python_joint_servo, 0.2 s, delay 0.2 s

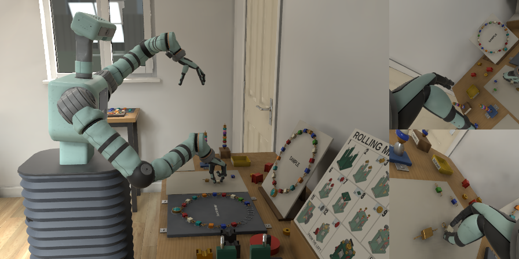R joints 43 21 -38 89 45 -84 55, 546 -60 14, 0 0 -100, 95 32 0, 7, tips 13 26 104, 13 55 105, 6 37 62. L joints 119 70 -78 116 119 -100 105, 457 135 392, 0 0 -100, -100 0 0, 81, tips 13 10 103, 18 -89 104, 3 -90 105. Torso joints 268. Base. Camera 352 -1386 567, 7 97 -24, 100 -8 -1
right.servo_j([0.743, 0.369, -0.660, 1.560, 0.792, -1.471, 0.968])
right.gripper.move(0.007)
right.move_thumb(0.013, 0.026, 0.104)
right.move_index(0.013, 0.055, 0.105)
right.move_middle(0.006, 0.037, 0.062)
left.servo_j([2.081, 1.218, -1.363, 2.032, 2.069, -1.740, 1.833])
left.gripper.move(0.081)
left.move_thumb(0.013, 0.010, 0.103)
left.move_index(0.018, -0.089, 0.104)
left.move_middle(0.003, -0.090, 0.105)
torso.move(0.268)
base.move(0.000, 0.000, 0.000)

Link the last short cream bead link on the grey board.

right.gripper.move(0.000)
right.move_thumb(0.013, 0.036, 0.101)
right.move_index(0.014, 0.046, 0.103)
right.move_middle(0.005, 0.036, 0.062)
